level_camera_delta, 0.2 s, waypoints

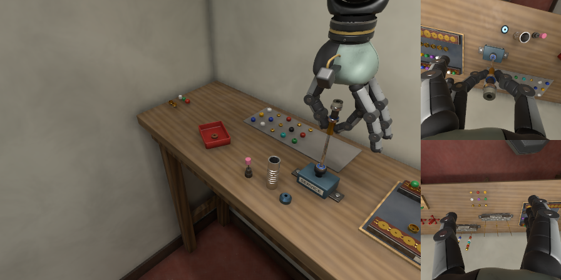R 422 186 -83, 0 100 0, -67 0 74, 126, tips 0 -75 145, 23 74 147, 0 74 147, -23 74 147. L 200 279 388, 3 100 -5, -72 6 69, 6, tips 0 14 144, 23 -79 144, 0 -10 146, -23 -80 144. Base. Camera 442, -5 61 79, 100 7 0

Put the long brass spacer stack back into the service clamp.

R500500500 L500501500500500500494t500492497i500500500m500514494r500500500 B500500500
